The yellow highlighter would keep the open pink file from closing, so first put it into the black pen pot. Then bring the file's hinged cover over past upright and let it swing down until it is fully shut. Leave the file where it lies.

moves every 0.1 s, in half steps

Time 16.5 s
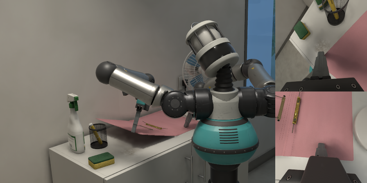C515 R551666693471590532574500567000e620584641 L485645631468590471500530595000e465570597

L519440518
L514462512
L505486506
hold
hold
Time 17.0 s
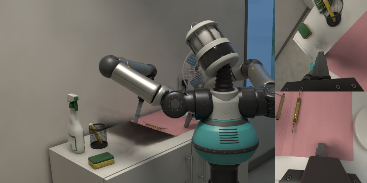C515 R551666693471590532574500567000e620584641 L488637633468590472500530595000e468565598

L512474514
L524450524
L533440530
R500508497 L534444531
L537448534
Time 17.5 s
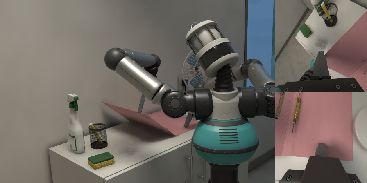C515 R551666693472590532575500567000e620584641 L493627638468590472500530595000e475558602

L541450536
L543454540
L541460539
L527478524
L510494510
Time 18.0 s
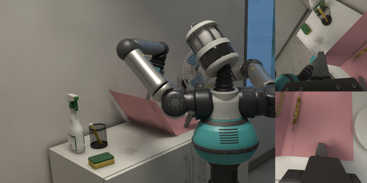C515 R551666693471590532575500567000e620584641 L503614647468590471500530595000e485551608

hold
hold
L522488521504500498500
L543472540508502499500e527494524
R498506496 L553470550513504499500e530500531
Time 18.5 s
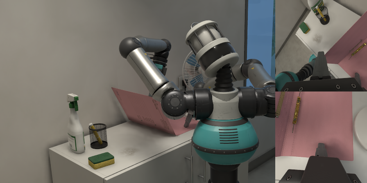C515 R551666693472590532575500567000e620584641 L508611651469591474501527596000e489550611

R496504495 L551478548515504496500e525504527
R491504491 L546486542516504494500e522502521
R489504488 L541490536517504497500e514502515
R489504488 L530494526517504497500e507500507
R491500489 L522496521517506497500e500498500
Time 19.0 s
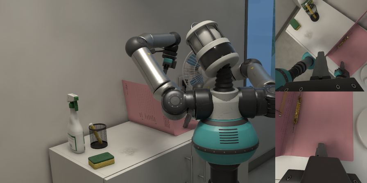C515 R549666692472591532575500567000e619584641 L520606661470595489505513599000e494551616

R499482487 L521500519517506497500e498498499
R514458483500500500540 L523500523517504497500e500502503
R531442470500502500540 L531502529517504497500e503512517
R542440454500502500540 L542504537517504497500e506526533
R548442449500500500540 L549508545517504497500e508546552
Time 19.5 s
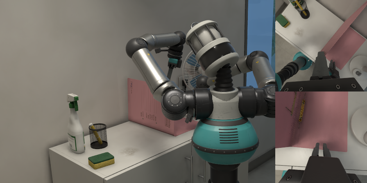C515 R554655685472590532575500566017e626573637 L527607669473596505510497599000e494553619

R545448451498500499540 L549510545514504498500e509566563
R527468468498500499540 L531508529508502499500e505552545
R509488487500498500540
R501500498500500500536
hold
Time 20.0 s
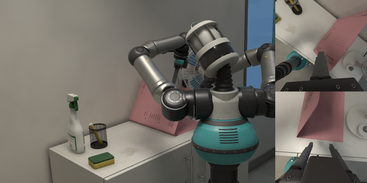C515 R561648678472590532575500566062e634566633 L534608675474596512512491599000e496562628

hold
hold
L499484494500500500540
L498468489500500500540e499494494
L497462483500500500540e497490490
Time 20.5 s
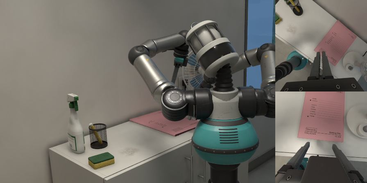C515 R561648678472591532575500566080e634567633 L534605674474596513512490599010e496561628

L497466480500500500540e497482483
L494468474500500500540e493474475
L489472468500500500540e489472468
L486476464500500500540e485472462
L486482464500500500534e484476464
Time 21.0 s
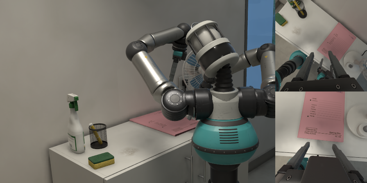C515 R561648678472591532575500566080e634567633 L532597667474596513512490599051e493555621

L493488475e489486478
L497496490e496494492
hold
hold
hold
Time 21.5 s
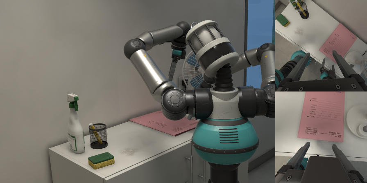C515 R561648678472591532575500566080e634566633 L531595663474596513512490599080e492553618

hold
hold
hold
hold
hold
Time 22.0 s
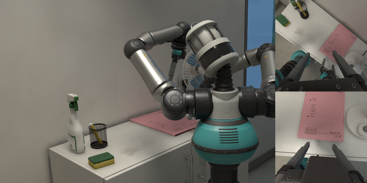C515 R561648678472591532575500566080e634567633 L531595663474596513512490599080e492553618

done
